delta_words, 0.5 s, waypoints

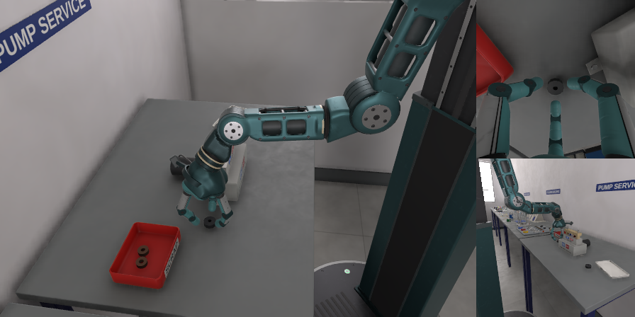R -87 656 616, 0 100 0, 93 0 36, 43, tips 0 -31 152, 26 15 151, -25 14 151. Base. Camera 687, -2 62 78, 100 3 0

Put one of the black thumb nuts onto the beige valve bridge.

R down 14 tipaway 0 open 3t500500501i501501502m497501501 B500500500
